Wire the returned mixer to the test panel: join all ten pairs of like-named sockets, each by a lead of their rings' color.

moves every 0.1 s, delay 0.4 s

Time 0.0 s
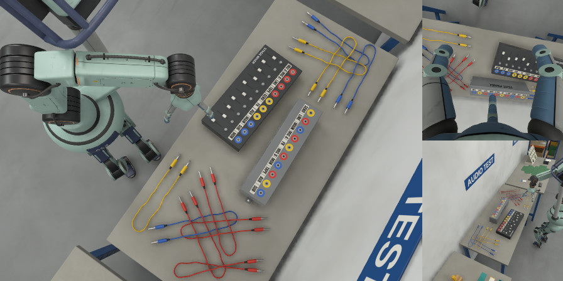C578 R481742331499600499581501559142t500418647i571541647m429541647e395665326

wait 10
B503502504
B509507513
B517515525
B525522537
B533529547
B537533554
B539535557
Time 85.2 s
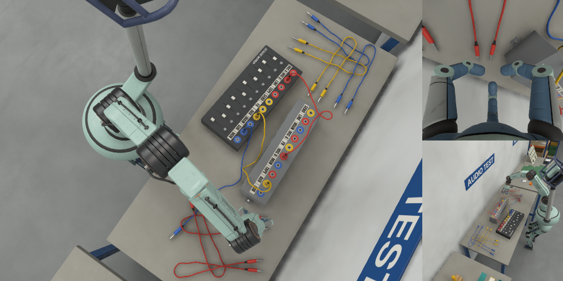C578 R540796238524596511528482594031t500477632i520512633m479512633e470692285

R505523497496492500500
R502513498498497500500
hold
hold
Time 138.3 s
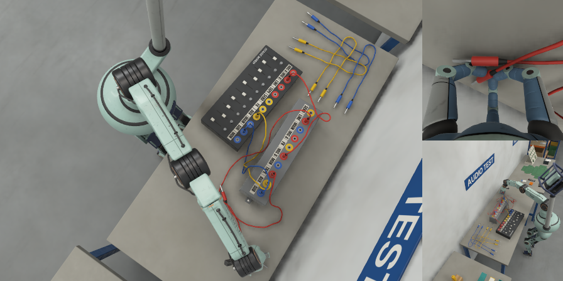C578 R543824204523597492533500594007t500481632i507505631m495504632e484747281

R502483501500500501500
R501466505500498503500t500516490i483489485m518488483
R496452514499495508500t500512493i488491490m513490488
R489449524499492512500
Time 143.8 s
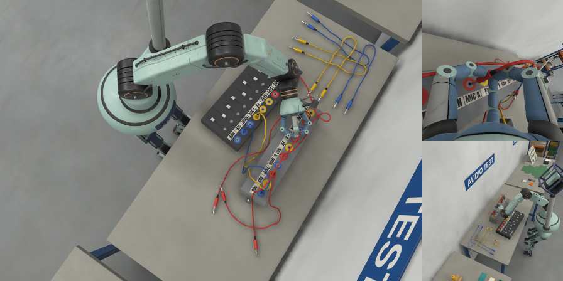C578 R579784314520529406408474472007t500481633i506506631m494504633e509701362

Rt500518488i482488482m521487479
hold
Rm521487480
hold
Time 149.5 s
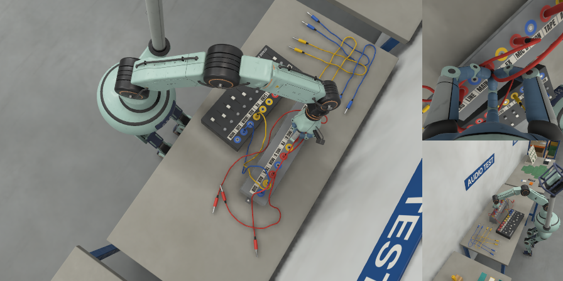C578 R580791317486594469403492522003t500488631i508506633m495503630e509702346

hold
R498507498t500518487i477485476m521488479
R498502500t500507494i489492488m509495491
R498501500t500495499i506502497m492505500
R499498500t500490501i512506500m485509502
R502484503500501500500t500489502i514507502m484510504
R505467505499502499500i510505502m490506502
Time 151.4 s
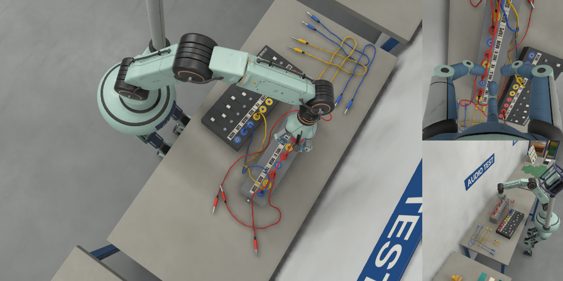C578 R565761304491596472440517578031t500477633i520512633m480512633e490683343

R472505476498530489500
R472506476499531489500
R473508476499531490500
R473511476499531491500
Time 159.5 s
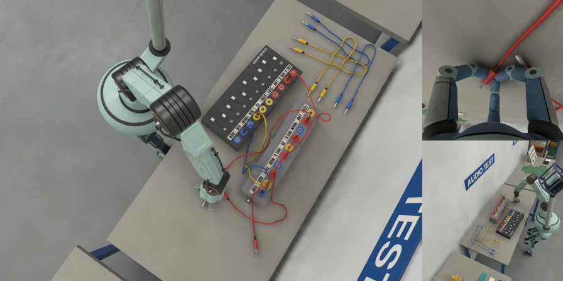C578 R497824262489598481586500449009t500484631i508508629m496508629e478689311

R530479529503468511500t500513492i489491490m510488488
R529483529502468511500t500513491i489490489m511488487
R529483529502468512500
R528484529502469512500
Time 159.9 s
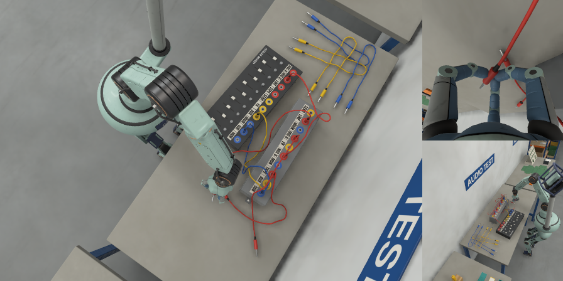C578 R506808269485597479596509475009t500484631i508508629m496508630e476682320

R528484530501468512500
R528483530500468512500
R528482529500469512500
R529482530500470513500
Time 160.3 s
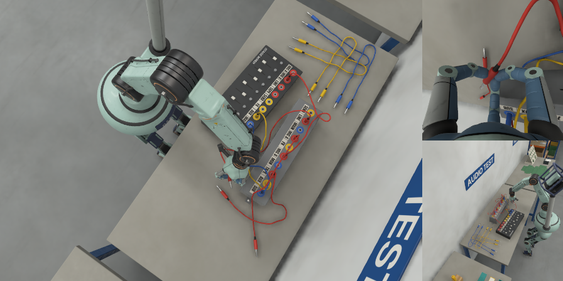C578 R518800281479594473594527523008t500484630i508508629m496508629e479679330

R530482531499470514500
R531482532498469514500
R532481532497470514500
R533480533496470515500
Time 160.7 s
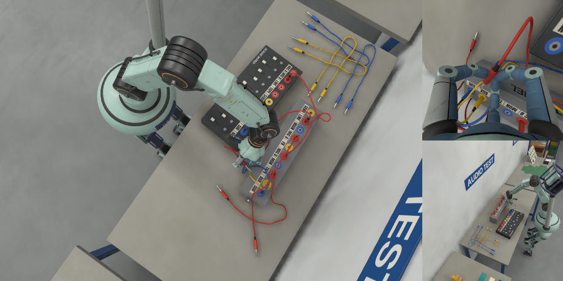C578 R530792294478590463566542562008t500484630i508508629m496508629e482679338

R534480535495470515500
R535479537494471516500
R535479538493472517500
R535480540492472518500
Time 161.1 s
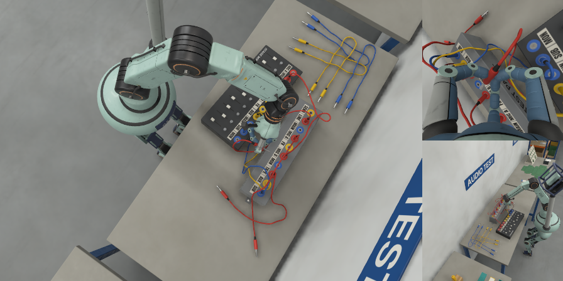C578 R544784308479583449521555581008t500484630i508508629m496508629e487680346

R532482542492473518500
R529485544491475519500
R524488545489476521500
R518495545488478523500
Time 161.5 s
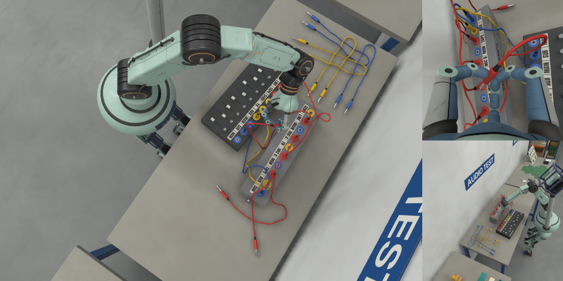C578 R560774324485573433471562573008t500484630i508508629m496508629e493684357

R512502543487481524500
R506509542486483526500
R501516542486484527500
R497523540485486526500t500511494i490491491m509489489
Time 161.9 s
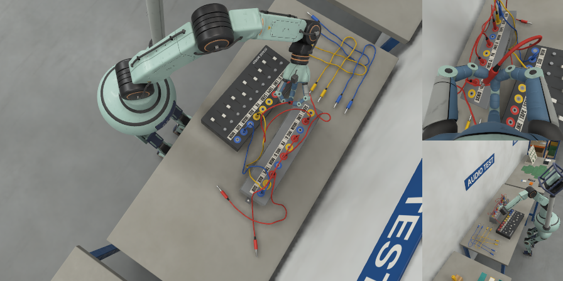C578 R571767343493558419430555545008t500484630i508508629m496508629e501691369

R494531538485487526500t500508496i494493494m506491493
R494541529488491520500
R495547520491494514500m506491492
R497541510495497508500t500509495
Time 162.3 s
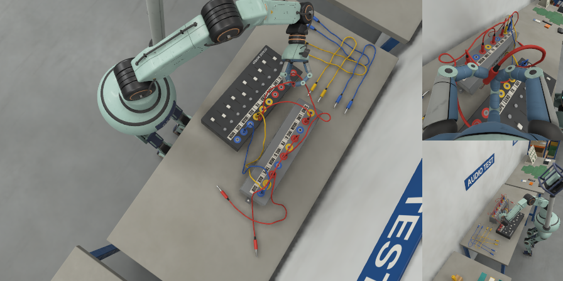C578 R574771362496537407405528515008t500484630i508508629m496508629e507703384

R498531503
R498518500t500512494i491492493m509489491
Rt500514493i489491491m511488489
Rt500516491i487490489m513487487
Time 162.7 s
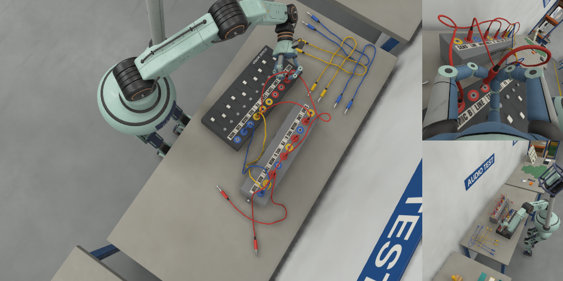C578 R571789373500520402400502500009t500484631i508508629m496508630e512721397

Rt500517490i486489487m514487485
hold
R500502498502499502500
R502503497504500503500
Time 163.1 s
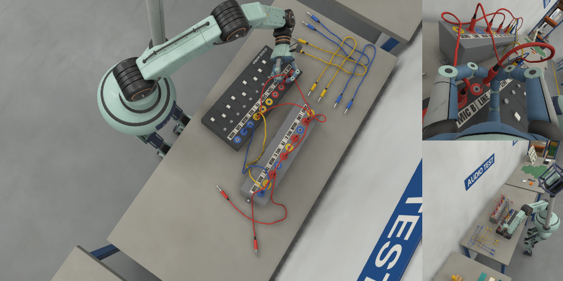C578 R571795373500520402400502500008t500484631i508507630m496508630e514728398

R502503497504500502500
R502503497504500502500
R502503496505500503500
R501504497
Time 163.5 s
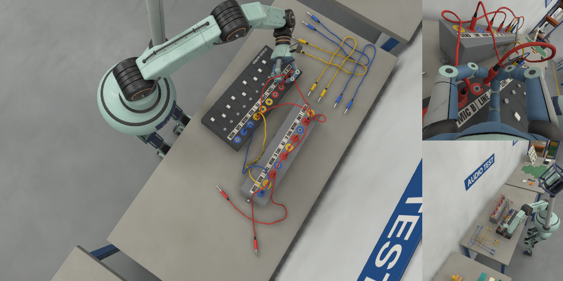C578 R571795373500522402400500500008t500484631i508508630m496508630e514727398

R500505499
R500506500
R500506501
R499506501
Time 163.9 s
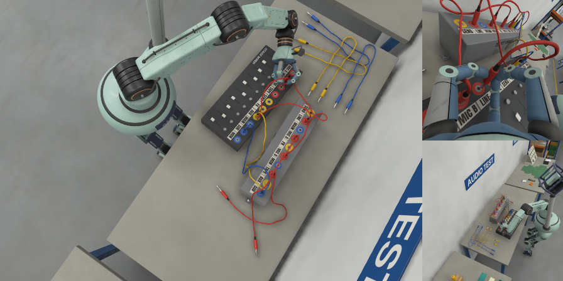C578 R572797372499528404400497501008t500485631i508508630m496508630e514726396

R499505500
R499504500
hold
hold
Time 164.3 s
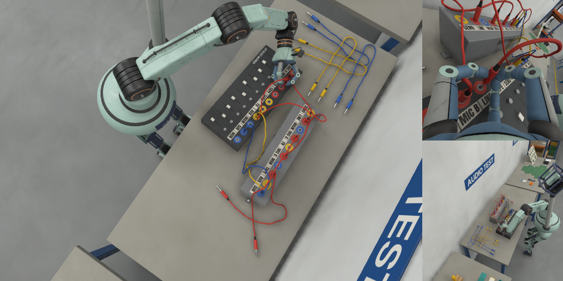C578 R572799372499528404400497500008t500485631i508508630m496508630e515727397

hold
R500500500510500500500t500520486i481486480m518484478
R500500500519500500500t500521485i480485479m519483477
R499500500523500499500m519483476
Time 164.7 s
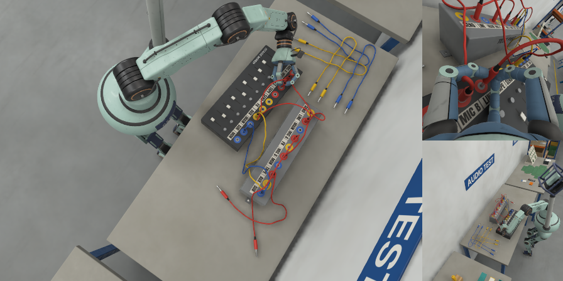C578 R572801372499528404400497500008t500484631i508508630m496508630e515728397

R499501502524500499500t500522485i479485478
R499503503524500500500
R500506503524500500500t500523483m519482475
R500511502522500500500
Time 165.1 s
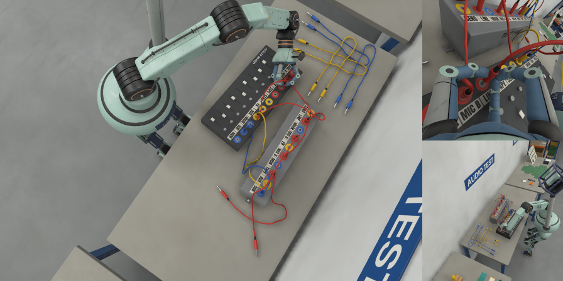C578 R572801372499545411400497500008t500485632i508508630m497508631e514722394

R500515501518500500500
R500517499511500500500
R501519498
R501516498i478485477m519482475
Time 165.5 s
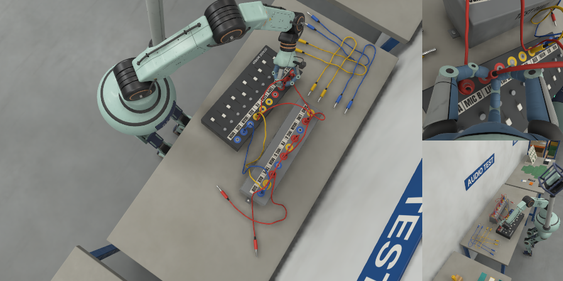C578 R572803373499572431400498499008t500485632i509508631m498508631e510708386

Rt500522484
hold
hold
R499505499t500520486i480486480m518485478
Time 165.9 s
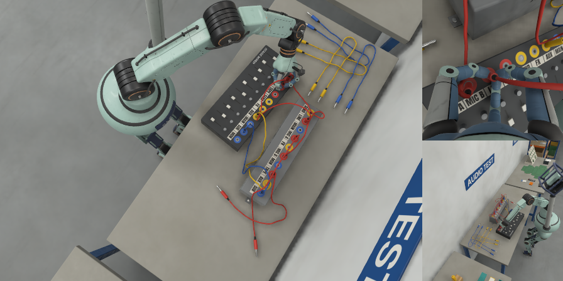C578 R572808373500581441400499499008t500485632i509508631m498509631e509705382

R498501500t500509494i491492491m506493490
R498501500t500497499i505500499m490502499
R498499501t500492501i511504502m484506502
R499491504t500491501
R500482507t500493501i508503502m489501502
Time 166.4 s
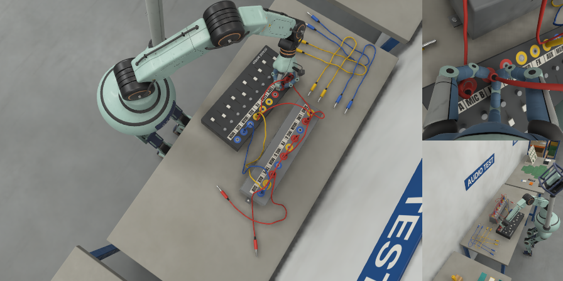C578 R572808373500581442400499499008t500485632i509508631m498509631e509705381

R501476510
R500474511i501500500
R500477510
R500482508t500501500
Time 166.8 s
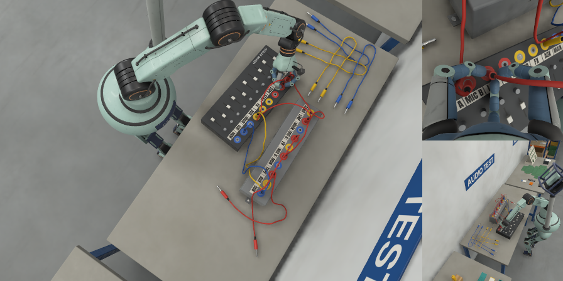C578 R572806374499581442400498499025t500478632i517510632m486513632e508704382

R500489504t500502500
Rt500502500
Rt500502500
hold
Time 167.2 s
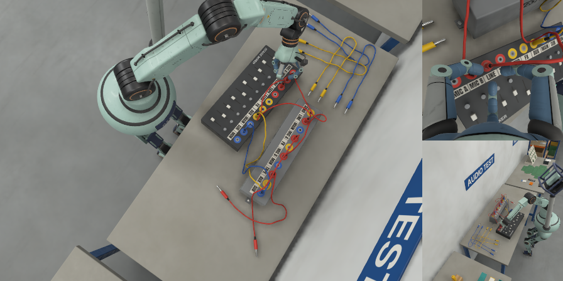C578 R572796378499581441400498499032t500474633i520511632m480511632e505700383

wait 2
R501484499500502499500
R500468495501505497500
R496461485502514493500
R491463476503523490500
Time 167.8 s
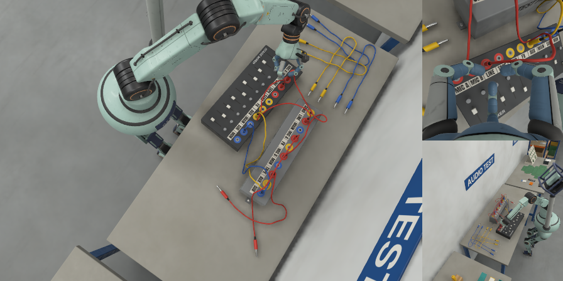C578 R572793379499581441400498499030t500477633i520511632m480511632e504699383

R489474472503528488500
R488485471502530487500
R487494472501531487500
R487497473501531488500
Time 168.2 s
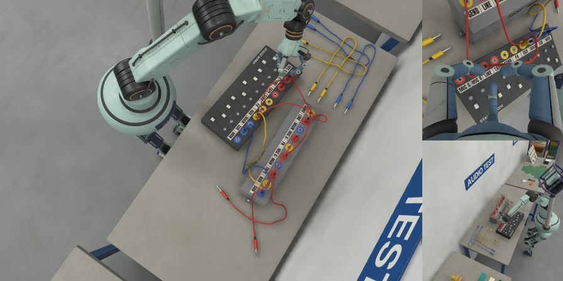C578 R571782376498582443401504510030t500477633i520511632m480511632e501694380

R486499473501531488500
R486500473501531488500
R486500473500531488500
R487500474500531489500
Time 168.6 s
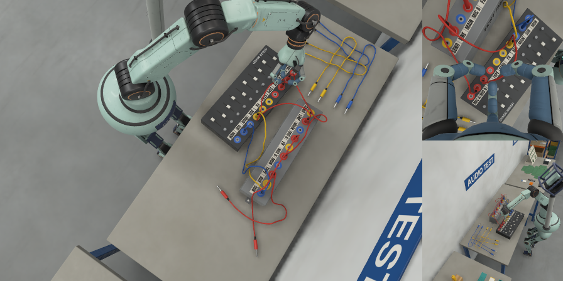C578 R566774364490585449417521551030t500477633i520511632m480511632e496687371

R486500475499531490500
R486500475499532490500
R486500476499532490500
R486500475498532490500
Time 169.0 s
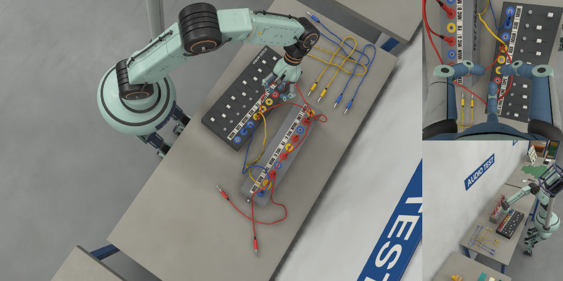C578 R560774352484589456454533583030t500477633i520511632m480511632e492683363

R487500476498532490500
R487500476498531491500
R487500477498531492500
R486500477497532492500
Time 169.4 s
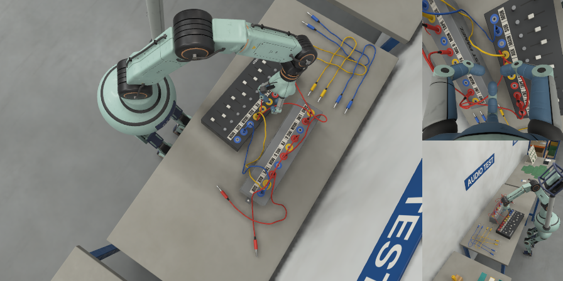C578 R553774342479591465503537593030t500477633i520511632m480511632e488680357

R486500477497532492500
R487499477497532492500
R487500478497532493500
R487500478497532493500
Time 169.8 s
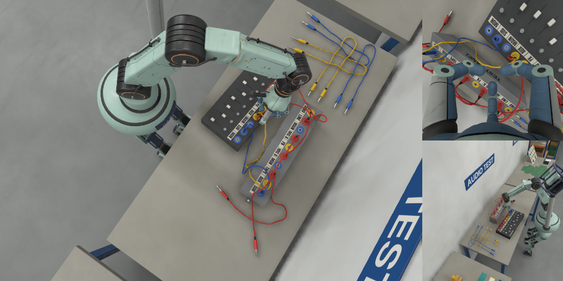C578 R548774331477593472551536578030t500477633i520511632m480511632e484677351

R487500478497532493500
R487500478497531494500
R487501478497532494500
R488502477497533494500
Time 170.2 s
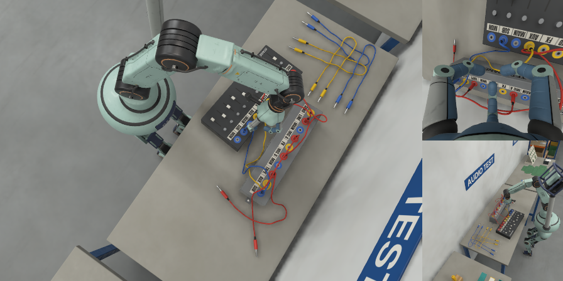C578 R542774322477595480585530542030t500477633i520511632m480511632e480675347

R488502478497533494500
R487502478497532495500
R487503478497532496500
R488505478497532496500
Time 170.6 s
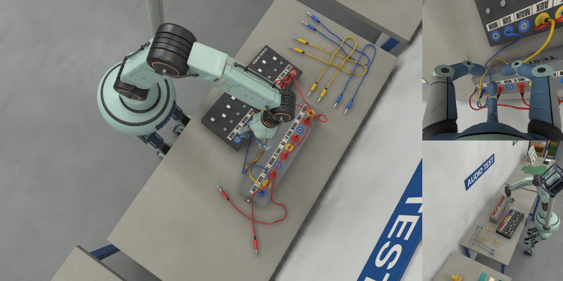C578 R536774312478597486598521495030t500477633i520511632m480511632e476674343

R488506478497532496500
R488506478498533497500
R488508478498533497500
R487510477498533498500
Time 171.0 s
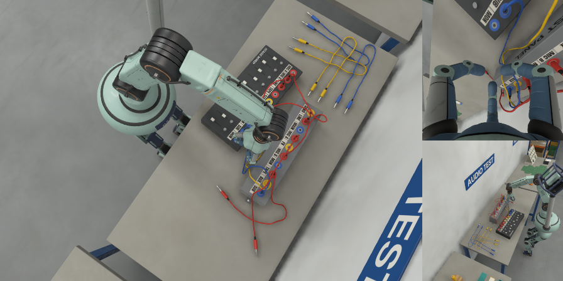C578 R531775302481598492584512448030t500477633i520511632m480511632e473673339

R487512477498533498500
R488513477498533499500
R487515477498533499500
R486517477498533499500
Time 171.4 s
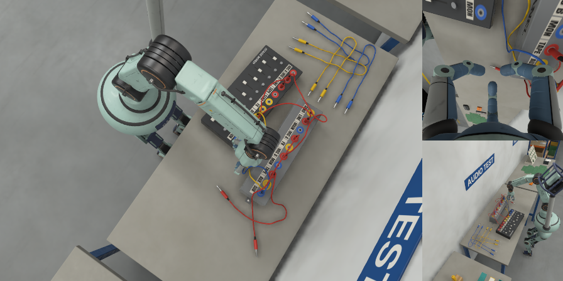C578 R526778293484599498549506413030t500477633i520511632m480511632e472674335

R486520478499533500500
R486523477499533501500
R485526477500533501500
R484530477500533501500
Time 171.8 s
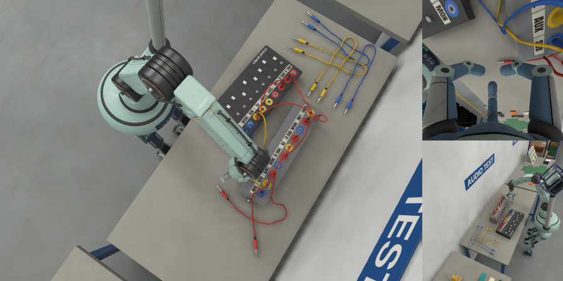C578 R520784283486599503500503400030t500477633i520511632m480511632e473676329

R485535480499529501500
R486539484499525502500
R490534490500516501500
R495526495500508500500
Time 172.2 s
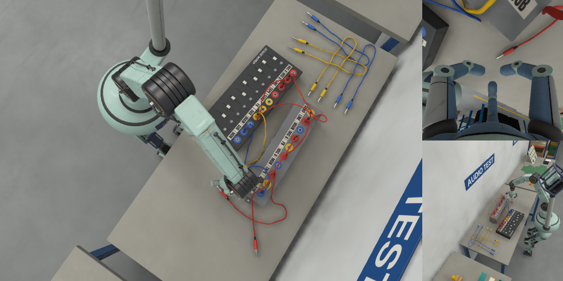C578 R514794273488599509452502412030t500477633i520511632m480511632e474681320

R498514499499503500500
hold
R500500500
hold
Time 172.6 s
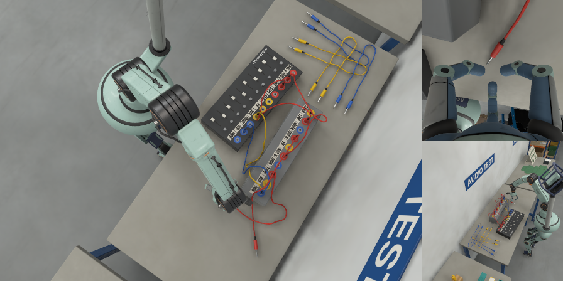C578 R508810266490599513424500436030t500477633i520511632m480511632e477689310

R501501499
R503507497501499500500
R505514494501498501500
R504519493501498501500
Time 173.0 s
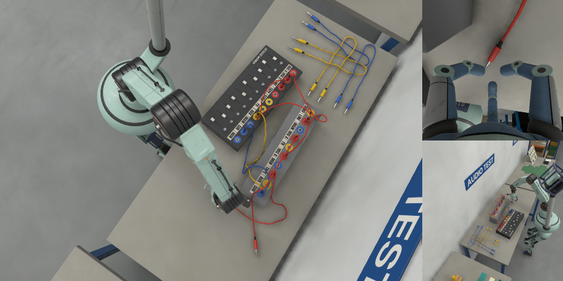C578 R508813266490599512422500438030t500477633i520511632m480511632e478691309

R503520496500498500500
R501517498500499500500
R500513499
R500507500
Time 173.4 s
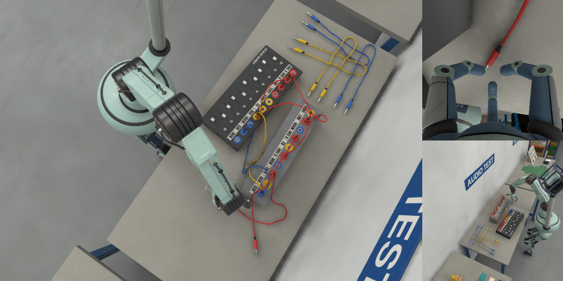C578 R509816264489599513423500437030t500477633i520511632m480511632e479694307

hold
Ri501501502
hold
hold
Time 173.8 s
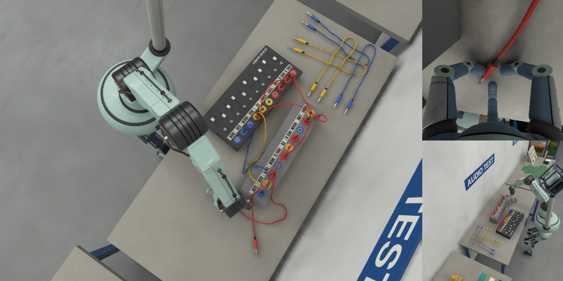C578 R510824263489598513424500435030t500477633i520511632m480511632e482699303

R500502500t500505500i497498502m504498500
R500503500i497498501
Rt500505500i497498501m504498500
R499504502t500504500i498498502m504498500
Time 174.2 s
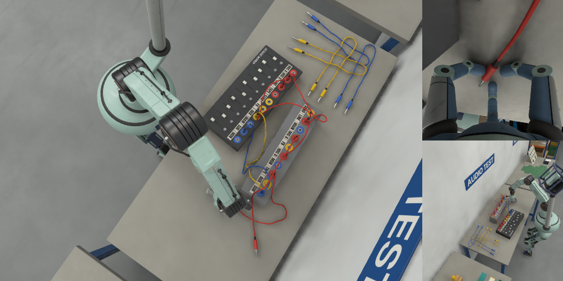C578 R510824263489599513424500435030t500477633i519511631m480511632e482699303

Rt500498500i498498502m500499500
Rt500501499i499499500m503498498
Rt500508495i492495495m511493492
Rt500514491i486492489m517490486
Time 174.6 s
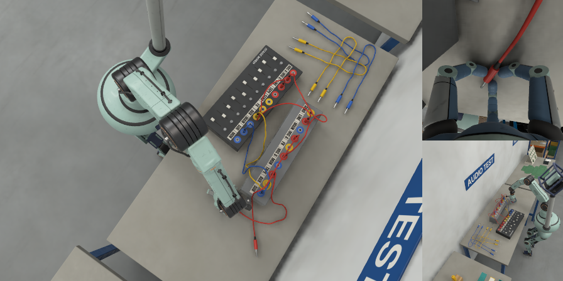C578 R510824263489599513424500435021t500482633i515509631m483510633e482699303

Rt500515491i485490489m516489487
Rt500515491m511489490
R500501500i491489493m508488493
Ri491488492m508488492
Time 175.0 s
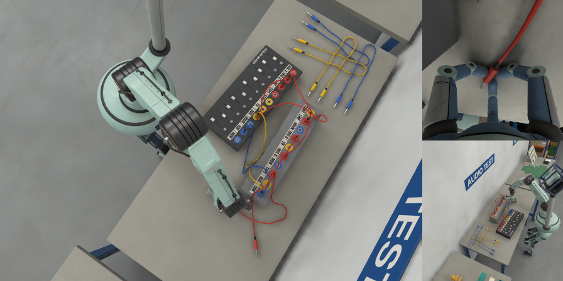C578 R510825263489599513424500435016t500483632i512508630m487508631e482699303

Rt500514492i492488491
hold
R499500500500499500500
R495492500500495500500i492487490m507487491
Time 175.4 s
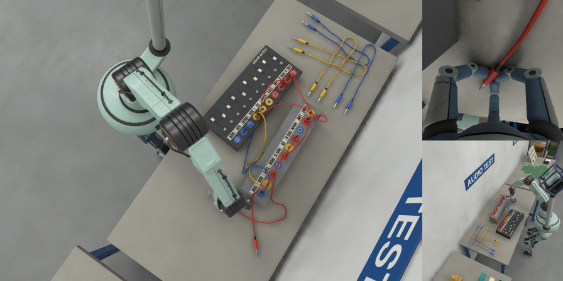C578 R510825263489599513424500435009t500484630i507508628m493508629e482699303

R490484499500492500500t500513492i494488491m505488492
R482487498499488499500t500511494i498490495m501490496
R477497498499487499500
R480506498500492500500t500512493i498489495m500490497
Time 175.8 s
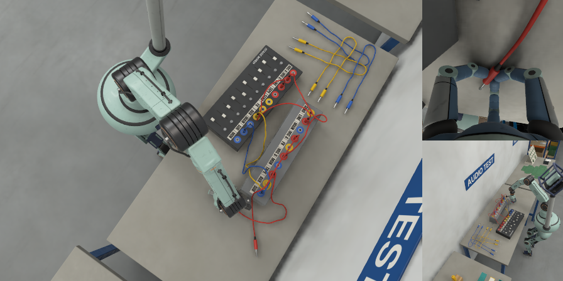C578 R510825263489599513424500435008t500484631i507508629m494508629e482699303

R486509497t500513491
R493507499
hold
hold
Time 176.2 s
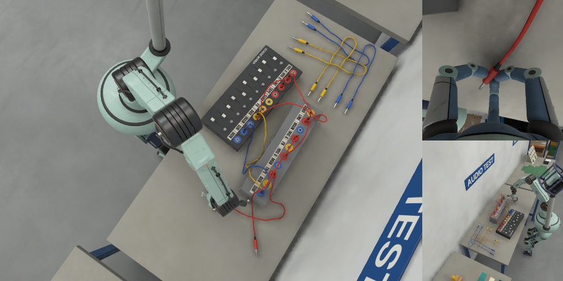C578 R503821262488599510436500424009t500484632i507508629m493508630e478694305

R500500500i498489494m499489496
Rt500510494i497495496m501495498
Rt500504498i500497499m500497499
Rt500499500i501500500m499500500
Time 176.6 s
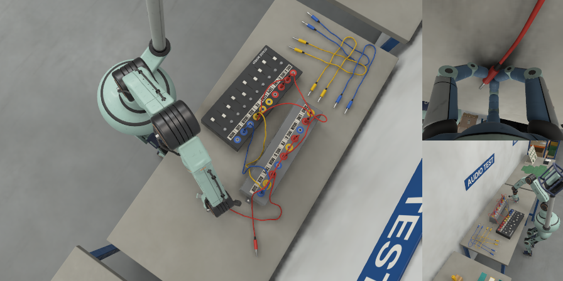C578 R499823262488599510437500422009t500484632i507507629m493508630e477695303

Rt500497500i503501500m497501500
Rt500495499i505502500m495502500
Rt500493500i511504502m489504501
Rt500495500i510503503m490503502
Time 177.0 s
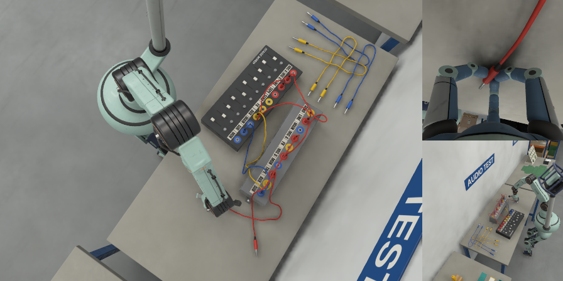C578 R499823262488599510437500422010t500484632i507508629m493508630e477695303

Rt500499501m493502502
Ri503500502
hold
Rt500501500
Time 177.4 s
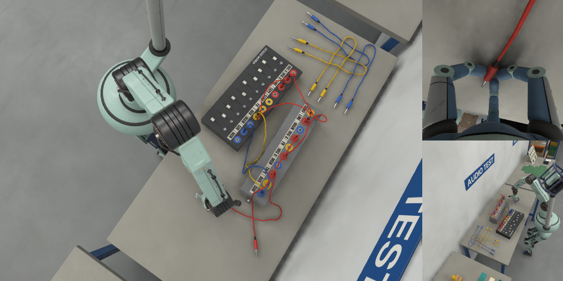C578 R499823262488599510437500422021t500478632i513510630m488510630e477695303

hold
R500499500
R500491500500500501500
R501483499501500502500
R502477499502499502500
R502475499503500503500
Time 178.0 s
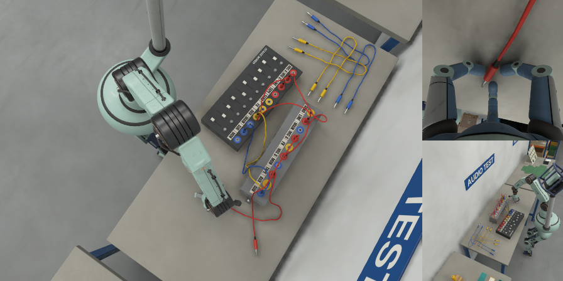C578 R499823262488599510437500422030t500477633i520512633m481512632e477695303

R502479498
R502486499
R501492499
hold
